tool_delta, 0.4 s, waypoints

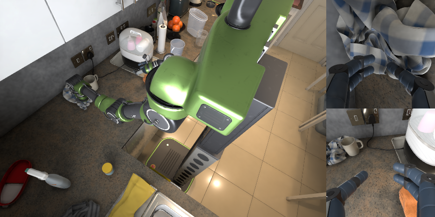R -99 772 792, -69 57 45, 54 0 84, 45, tips 0 -32 145, 12 31 146, -12 31 146. L -495 948 655, -52 78 34, 66 62 -43, 21, tips 0 20 145, 12 -18 147, -12 -19 147. Base. Camera 1903, 7 84 54, 100 -9 0

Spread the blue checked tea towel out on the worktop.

R500500500500500500501t500500500i500500500m500500500 L503506505498499499501t500500500i500499500m500500500 B500500500
